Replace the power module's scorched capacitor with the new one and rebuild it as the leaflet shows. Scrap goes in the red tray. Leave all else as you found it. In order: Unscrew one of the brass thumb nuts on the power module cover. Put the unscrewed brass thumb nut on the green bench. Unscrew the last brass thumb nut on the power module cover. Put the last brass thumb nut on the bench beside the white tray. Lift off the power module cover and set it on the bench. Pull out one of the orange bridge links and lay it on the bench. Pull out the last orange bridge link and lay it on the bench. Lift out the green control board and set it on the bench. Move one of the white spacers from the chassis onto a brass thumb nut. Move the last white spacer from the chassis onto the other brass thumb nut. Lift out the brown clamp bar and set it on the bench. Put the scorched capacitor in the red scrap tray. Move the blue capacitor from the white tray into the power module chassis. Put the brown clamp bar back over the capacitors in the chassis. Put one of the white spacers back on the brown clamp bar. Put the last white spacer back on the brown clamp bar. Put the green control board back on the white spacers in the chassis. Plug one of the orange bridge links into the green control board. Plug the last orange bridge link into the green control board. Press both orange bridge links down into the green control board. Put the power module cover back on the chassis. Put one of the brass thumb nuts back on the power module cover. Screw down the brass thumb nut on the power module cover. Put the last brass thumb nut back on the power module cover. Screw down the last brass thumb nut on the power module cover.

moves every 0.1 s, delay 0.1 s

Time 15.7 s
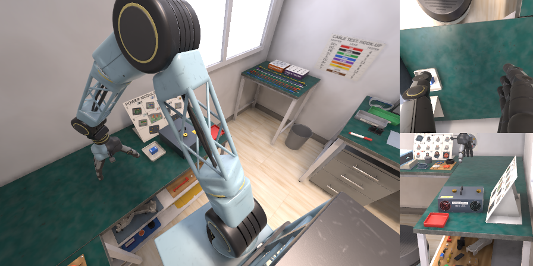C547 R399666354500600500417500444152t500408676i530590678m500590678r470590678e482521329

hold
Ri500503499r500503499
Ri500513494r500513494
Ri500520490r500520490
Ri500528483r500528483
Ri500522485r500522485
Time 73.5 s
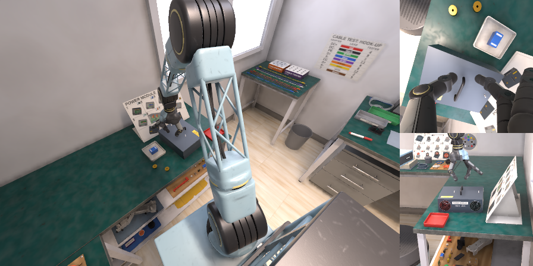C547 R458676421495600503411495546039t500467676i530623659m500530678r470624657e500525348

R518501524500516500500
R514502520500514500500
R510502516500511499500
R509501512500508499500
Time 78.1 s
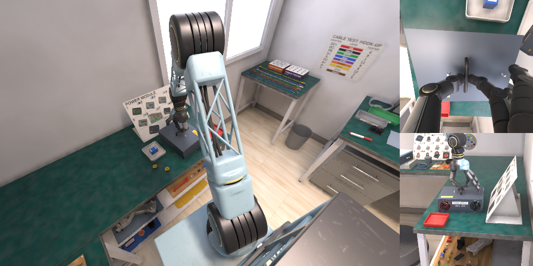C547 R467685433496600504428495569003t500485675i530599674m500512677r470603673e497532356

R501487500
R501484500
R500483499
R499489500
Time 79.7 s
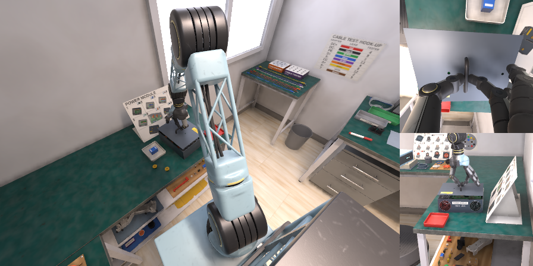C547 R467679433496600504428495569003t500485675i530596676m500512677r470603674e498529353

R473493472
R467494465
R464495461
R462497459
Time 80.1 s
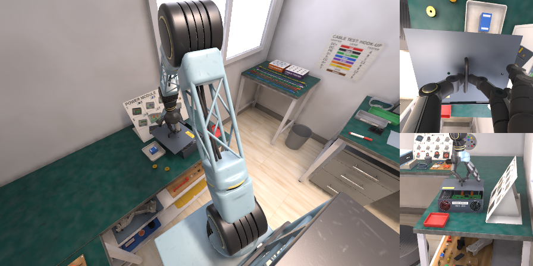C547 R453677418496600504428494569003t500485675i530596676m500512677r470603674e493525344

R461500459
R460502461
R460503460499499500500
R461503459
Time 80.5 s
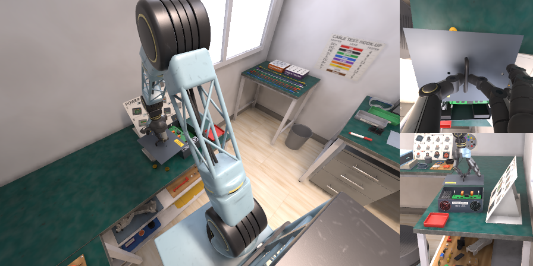C547 R436678401496600504427495568003t500485675i530596676m500512677r470603674e485523336

R461503457
R461502457
R460502457500500501500
R459502457
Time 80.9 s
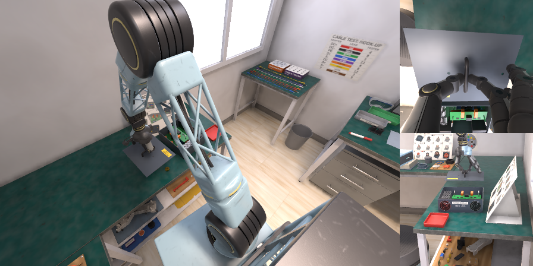C547 R419680382496600504427495568003t500485675i530596676m500512677r470603674e477523328

R459502457
R459502458
R461504460
R462506462
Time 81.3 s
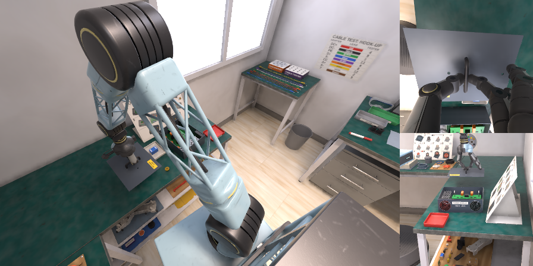C547 R402682364496600504427495568003t500485675i530596676m500512677r470603674e467525320

R464508461
R465510460
R465513461500500501500
R466518463
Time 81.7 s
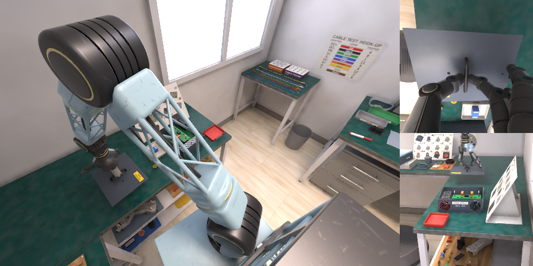C547 R387687348496600504427495568003t500485675i530596676m500512677r470603674e457529313

R469524467
R474528471
R482530481
R491528490
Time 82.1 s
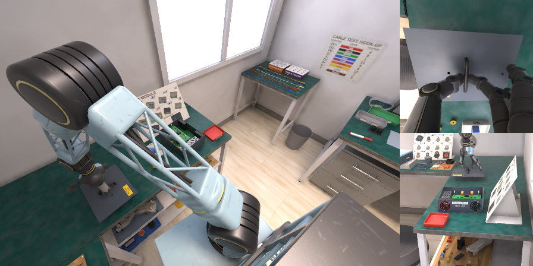C547 R376699335496600504427495568003t500485675i530596676m500512677r470603674e444538309

R497522498
R499514500
R500506501
R501501501
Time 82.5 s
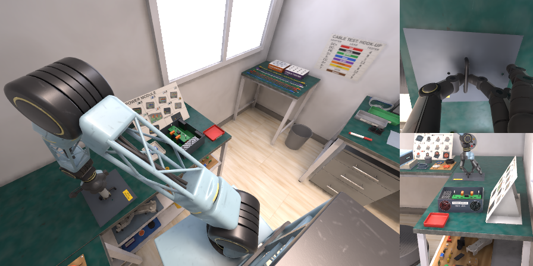C547 R374706335496600504427494568003t500485675i530596676m500512677r470603674e440542309

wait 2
R501502500t500513495m500479490r500503498
Rt500499500m500499500r500501500
Rm500501500
Rt500499500
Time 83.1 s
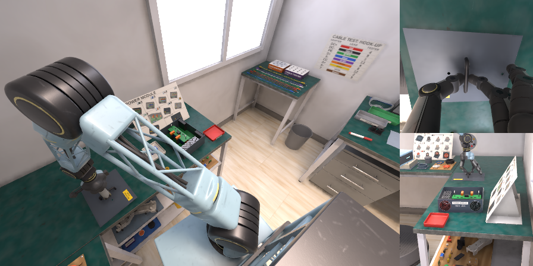C547 R374706335495600504427494568006t500484675i530596676m500514678r470603674e440542310

hold
Rt500499500i500502499m500501500
Rt500494500i500505497m500505500r500503498
Rt500489500i500516491m500511499r500512492
Rt500486501i500516490m500513500r500516488
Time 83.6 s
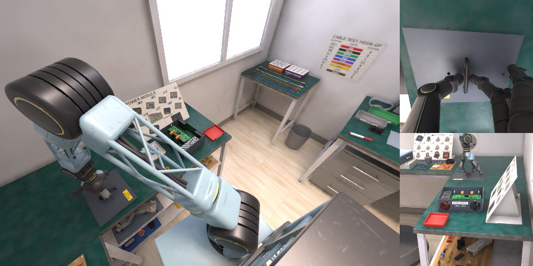C547 R375706335495600504427494568016t500479675i530602673m500518678r470607671e440542310

Rt500488501i500516489m500511501r500515488
Rt500493501i500514490m500507501r500510492
Rt500497500i500511492r500509492
Ri500507494
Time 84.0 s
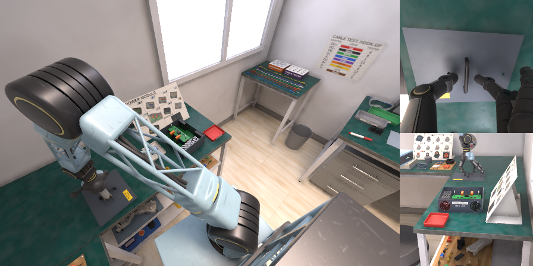C547 R375706335495600504427494568037t500469676i530622660m500529678r470619662e440542310

hold
Ri500502498r500505496
Ri500503497
Ri500503497
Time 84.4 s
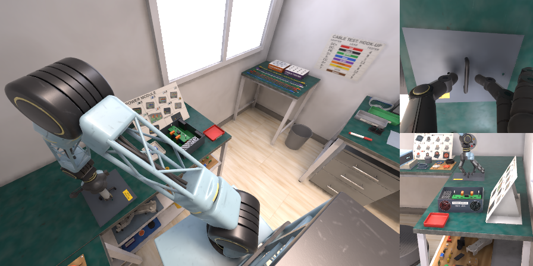C547 R375706335495600504427494568038t500469676i530621660m500530678r470621660e440542310

Ri500505496r500504496
Ri500503497
R500494500t500503500i500505496m500496500r500502498
R501483501t500503499i500503497m500494498r500502498
R506473506501500499500t500512497i500501499m500481494r500499500
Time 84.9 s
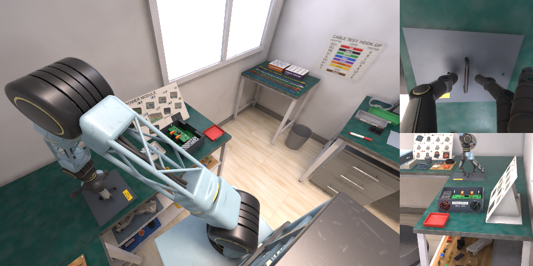C547 R375705335495600504427494568035t500469676i530621660m500528678r470622660e442540309

R515467515t500502500i500503497m500499500r500503497
R523469524501500499500t500507499i500502498m500491498r500503498
R531476533502500498500t500497502i500505496m500508503r500508493
R534484536t500497501r500505496
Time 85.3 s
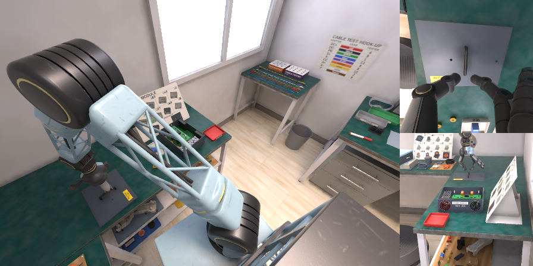C547 R380693341496600505427494568022t500475675i530620661m500520676r470620661e450534310

R536490536501501498500
R537491538501501498500
R538492538502500498500
R538492539502500498500
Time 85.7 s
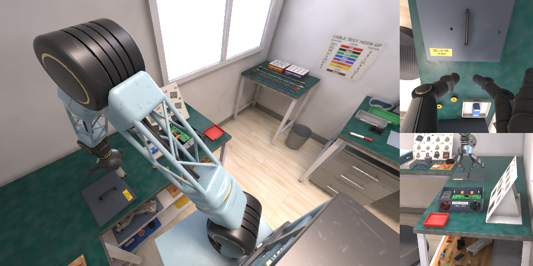C547 R395688356498600507427494569029t500473676i530624657m500525678r470624657e459528315

R538492538502500498500
R537493539502500498500
R538495539
R539497540501500498500
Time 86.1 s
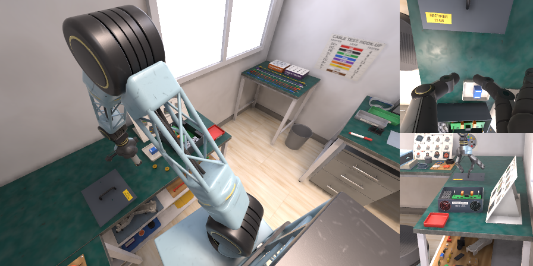C547 R413684375501599510427494568030t500472676i530625657m500525678r470624657e469525323

R539497540502500498500
R537498540502500498500
R537499540502500498500
R537499541502500498500
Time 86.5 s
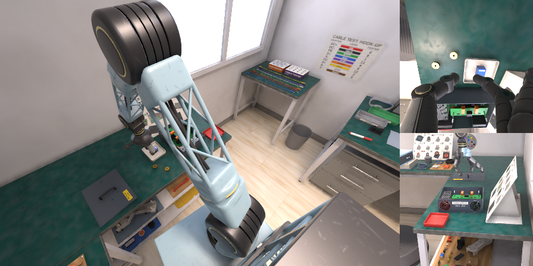C547 R429683393503599512427494568030t500472676i530625657m500525678r470624657e475525330

R538497541502500498500
R538497541502500499500
R537498540502500499500
R535500537502500498500
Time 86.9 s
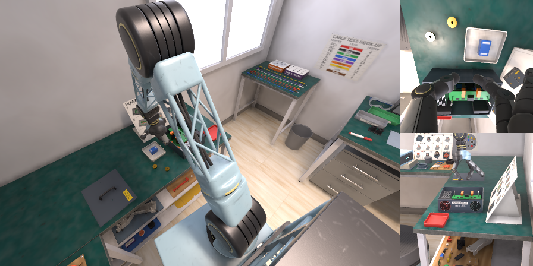C547 R446682410505599514427494568030t500472676i530625657m500525678r470624657e482525338

R532504531
R527505525502500499500
R521503520
R514501513
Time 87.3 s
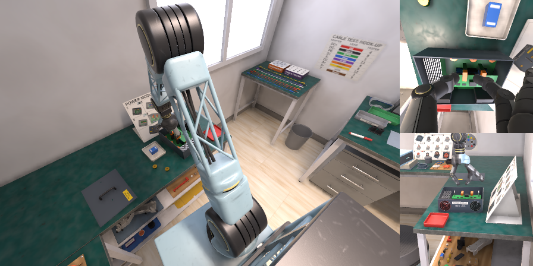C547 R458684423506598516426494567030t500472676i530625657m500525678r470624657e485528344

hold
R502500501
hold
hold
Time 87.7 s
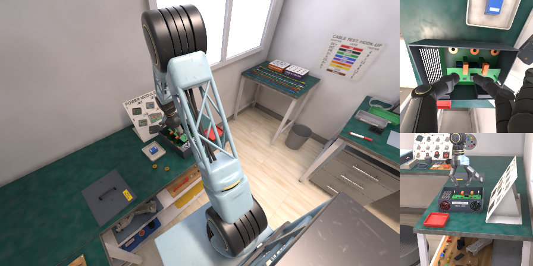C547 R461684426506598517426493567030t500472676i530625657m500525678r470624657e486528345

R499510500
R498519500501501499500
R497523501
R498520500
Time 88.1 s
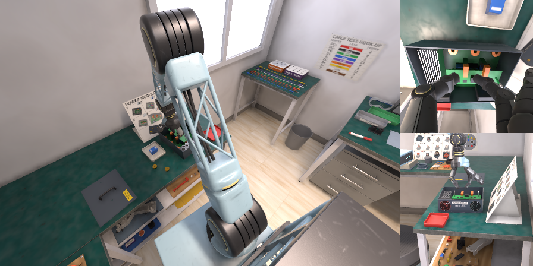C547 R460688425507598517427494568030t500472676i530625657m500525678r470624657e483530346

R500516500
R499512500
R499507500
hold
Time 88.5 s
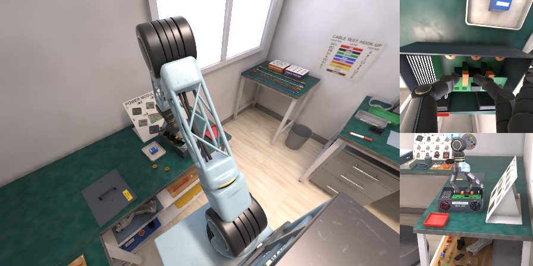C547 R460696426508598517427494568030t500472676i530625657m500525678r470624657e480534350

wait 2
Rt500501500m500499500
Rt500505500m500495500
hold
Rm500495500
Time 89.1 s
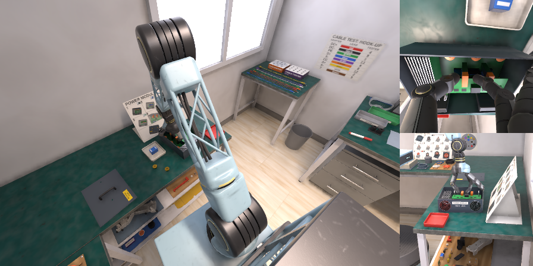C547 R460696426508598518427493568025t500474676i530625657m500523678r470624657e480534350

Rt500504500m500495500
Rt500504500m500495500
Rt500504500m500495500
Rt500499500m500495500
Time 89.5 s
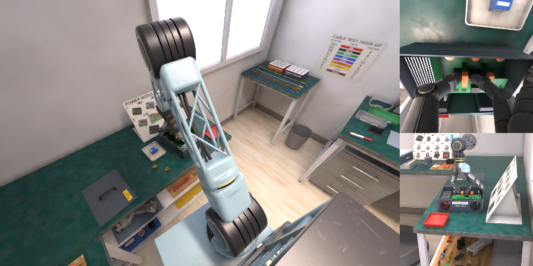C547 R460696426508598518427493568016t500478676i530625657m500518678r470624657e480534350

Rt500499500m500495500
Rm500495500
Rt500501500m500499500
Rt500507498i500498502m500492496r500497502
Rt500512496i500494505m500484492r500494505
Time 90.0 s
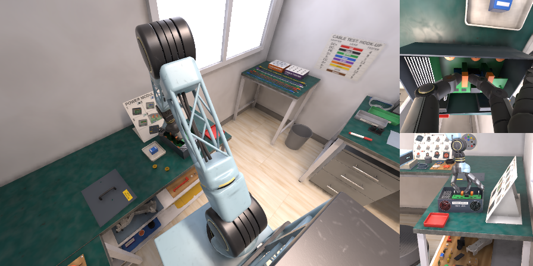C547 R460696426508598518427493568011t500479676i530624657m500513678r470624658e480534350

Rt500515494i500493506m500479489r500493506
Ri500492506m500480490r500492506
R500499500i500492506r500492506
R500495500i500492506m500480491r500492506
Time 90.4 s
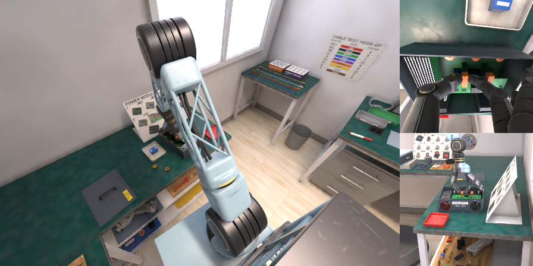C547 R460696426507598518427493568008t500480675i530618662m500512677r470614665e480534350

R500490500i500492506r500492505
R500486499i500492505r500492505
R500487499t500513495i500492505r500492505
R500492500i500492505r500492505
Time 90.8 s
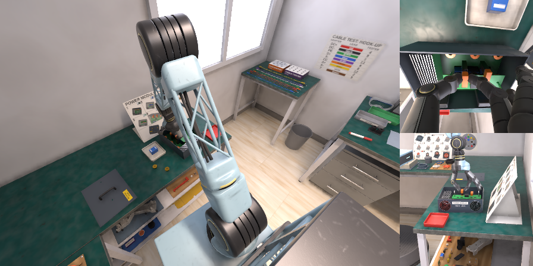C547 R460691426507598518427493568008t500480675i530608669m500512677r470605671e482531348

Ri500492505r500492504
Ri500492505r500496502
Ri500493503r500497501
R500498499r500497501
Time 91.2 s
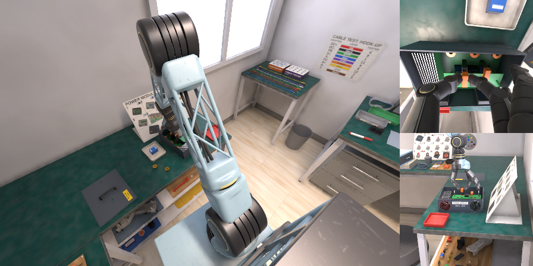C547 R460690426508598518427493568008t500480675i530599675m500512677r470598675e482531347

R500490499
R498481497i500497501r500497501
R489479491499500501500
R478482485497500503500
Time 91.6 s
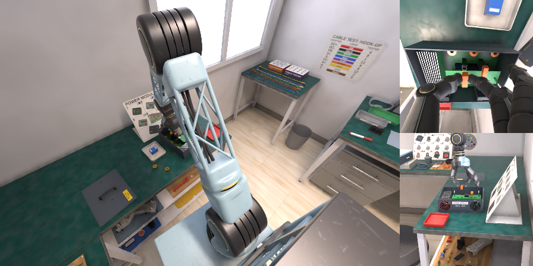C547 R459685425507598518427493568008t500480675i530596676m500512677r470595676e483529345

R467489479496500504500
R460496475495500504500
R455502473495500504500
R454505473495500505500
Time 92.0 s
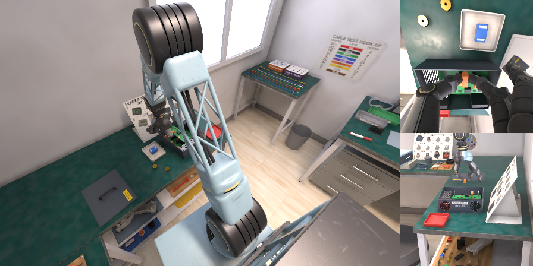C547 R441681413501599511427493568008t500480675i530594676m500512677r470594676e482527340

R455505471495500506500
R456506470495500506500
R458509471495500505500
R461513473495500505500
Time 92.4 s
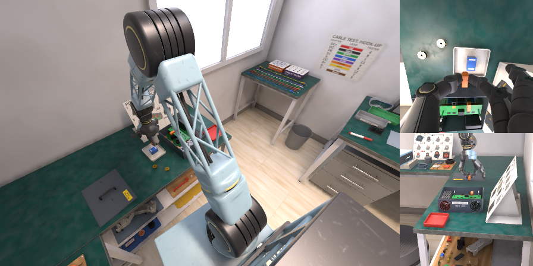C547 R422684401494600504428493569008t500480675i530594676m500512677r470594676e478529340

R461519474495500506500e485512507
R462524475495500506500e482516510
R468531480496500505500e485520517
R478534487496500505500e489522523
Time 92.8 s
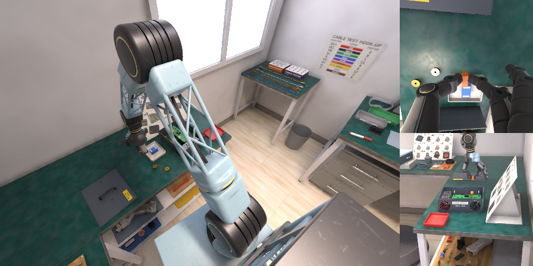C547 R408692391488599498428493569008t500480675i530594676m500512677r470594676e472533343

R489533493497500504500e494521524
R496529497498500503500e498518522
R499522499e499514516
R500514501e499509510
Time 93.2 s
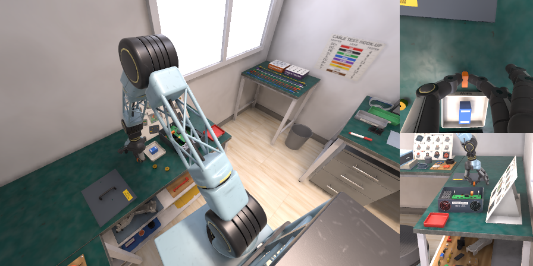C547 R403707388484599494429492570008t500480675i530594676m500512677r470594676e467543352

R500506500500500501500e499504505
R501502500e500501502
Re501500500
hold
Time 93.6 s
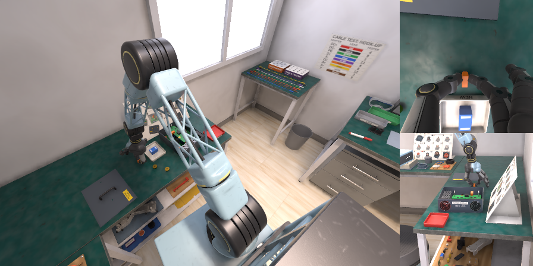C547 R403709388483598494429492570008t500480675i530594676m500512677r470594676e467544354

Rt500510496m500485493
Rt500503499m500495498
Rt500499500m500501500
hold
Rt500499500
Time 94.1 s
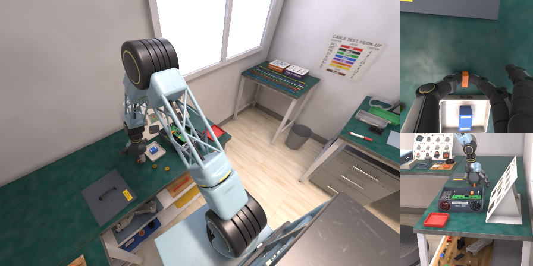C547 R403708388483598494429492570012t500479675i530594676m500514678r470594676e467544354

Rt500499500m500500499
Rt500497500m500502500
Rt500492500i500510495m500509500r500510495
Rt500490500i500520489m500512500r500520489
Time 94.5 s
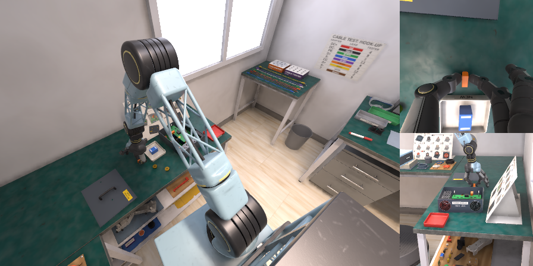C547 R403708388483598494429492570017t500476675i530596675m500516678r470596676e467544354

Rt500494500i500520489m500509500r500520489
Rt500498500i500516490r500519488
Rt500501500i500512491r500512491
Rt500502500i500509493r500508493
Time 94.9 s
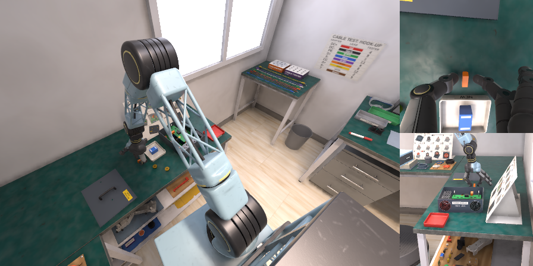C547 R403708388483598494429492570032t500470676i530617664m500525678r470619662e467544354

Ri500506495
Rr500504496
Ri500501499r500505496
hold
R500498500
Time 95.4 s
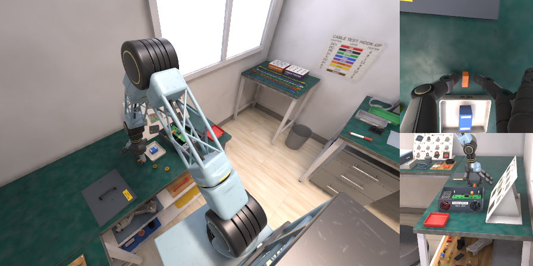C547 R403708388483598494429492570030t500472675i530624658m500525678r470622660e467544354

R499488501r500501499
R500476502501500499500
R506466507502500497500i500502498
R514461513504500496500
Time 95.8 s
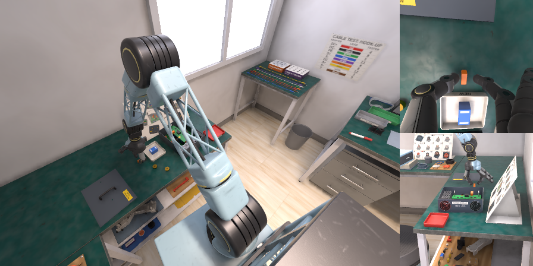C547 R404702389484599495429492569030t500472675i530623658m500525678r470625657e469539349

R524463523505500495500
R533468531505500494500
R537477537504500494500
R538483539505500494500
